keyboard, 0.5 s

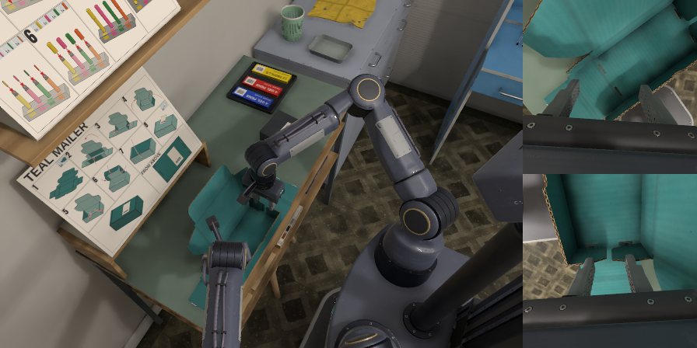R -31 1006 578, 0 100 1, -86 -1 51, 41. L -130 969 391, -13 92 37, 94 0 33, 80. Base. Camera 1928, -3 83 56, 100 4 0

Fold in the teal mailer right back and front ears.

R> z2 L> a22 s34 k1 e20 l1 z3
